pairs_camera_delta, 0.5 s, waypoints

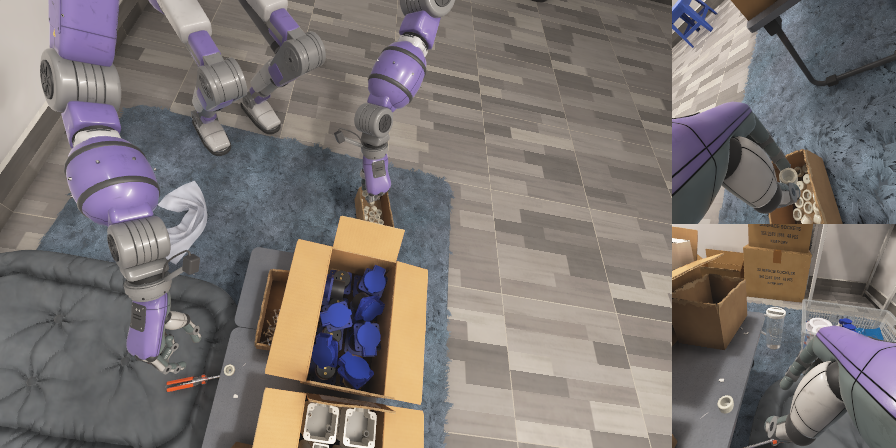R -265 226 599, 28 59 76, -34 80 -49, 20, tips 15 22 124, 15 71 126, 7 43 74, -10 40 66. L 85 -87 938, -10 27 96, -30 -93 23, 6, tips 15 -32 124, 15 -62 125, 7 -44 69, -10 -42 60. Camera 970, 15 -44 -89

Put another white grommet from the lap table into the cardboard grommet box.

R: position x=+39 y=+12 z=+11 rotation rx=+0.7 ry=+0.0 rz=-0.3 grip=-1 thumb thumb_x=+0 thumb_y=+0 thumb_z=+0 index index_x=-1 index_y=-1 index_z=+0 middle middle_x=+0 middle_y=+0 middle_z=+0 ring ring_x=+0 ring_y=+0 ring_z=-1 | L: position x=+33 y=-4 z=+65 rotation rx=+3.4 ry=+4.9 rz=+3.1 grip=-6 thumb thumb_x=+1 thumb_y=-4 thumb_z=-1 index index_x=+1 index_y=+3 index_z=-1 middle middle_x=+0 middle_y=+0 middle_z=+0 ring ring_x=+0 ring_y=+1 ring_z=+1
